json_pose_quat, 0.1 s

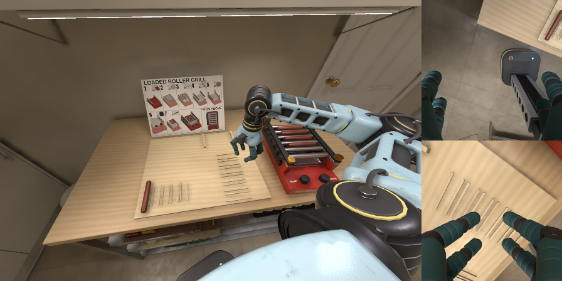R 359 -314 142, 0 -1 -100, -97 -24 0, 25, tips 19 -21 131, 19 21 131, -19 21 131, -19 -21 131. L 349 339 388, 0 0 -100, 0 -100 0, 112, tips 19 66 131, 19 -66 131, -19 -66 131, -19 66 131. Base. Head -28 46. Camera 123 -39 560, 61 -33 -72, -48 -88 0
{"right": {"position": [0.359, -0.314, 0.142], "rotation": [0.006, 0.787, -0.617, 0.004], "gripper": 0.025, "thumb": [0.019, -0.021, 0.131], "index": [0.019, 0.021, 0.131], "middle": [-0.019, 0.021, 0.131], "ring": [-0.019, -0.021, 0.131]}, "left": {"position": [0.349, 0.339, 0.388], "rotation": [0.000, -1.000, 0.000, 0.001], "gripper": 0.112, "thumb": [0.019, 0.066, 0.131], "index": [0.019, -0.066, 0.131], "middle": [-0.019, -0.066, 0.131], "ring": [-0.019, 0.066, 0.131]}, "base": [0.000, 0.000, 0.000], "head": [-0.495, 0.799]}

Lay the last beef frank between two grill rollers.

{"right": {"position": [0.376, -0.234, 0.133], "rotation": [0.002, 0.842, -0.539, 0.004], "thumb": [0.019, -0.020, 0.131], "index": [0.019, 0.020, 0.131]}, "left": {"position": [0.350, 0.339, 0.388]}}
